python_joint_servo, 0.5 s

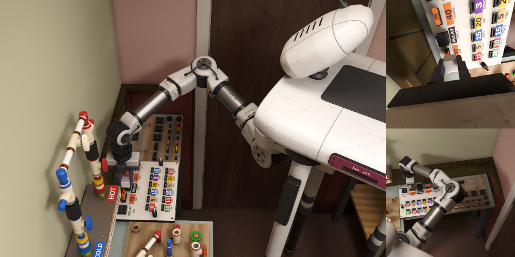R joints 24 107 -104 106 -77 72 135, 677 223 103, 0 0 -100, -83 -55 -1, 29. Torso joints 618. Base. Camera -33 845 1156, 42 -62 -66, -82 -57 1
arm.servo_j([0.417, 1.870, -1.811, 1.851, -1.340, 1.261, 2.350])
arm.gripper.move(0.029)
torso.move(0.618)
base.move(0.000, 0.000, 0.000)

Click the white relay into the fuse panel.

arm.servo_j([0.256, 1.815, -1.872, 1.810, -1.395, 1.219, 2.474])
arm.gripper.move(0.000)
